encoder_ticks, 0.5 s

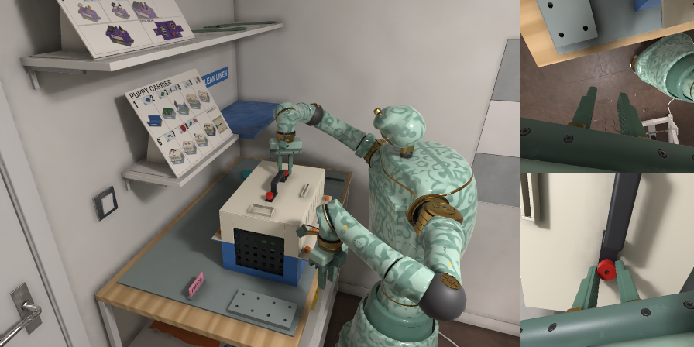R joints 127 30 -89 93 -111 128 109, 474 -126 1152, 0 1 -100, 100 3 0, 24. L joints 107 69 -83 126 143 -124 52, 398 302 1019, 0 2 -100, -76 -65 -1, 30. Torso joints 277. Base. Camera 597 1039 1728, -2 -89 -45, -100 3 -1
3494,2385,1033,3105,784,3505,3287,24,3267,2833,1099,3477,3670,634,2637,30,277,0,0,2048

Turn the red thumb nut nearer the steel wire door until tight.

3483,2385,1047,3104,765,3521,3494,20,3267,2832,1099,3476,3670,634,2637,30,277,0,0,2048
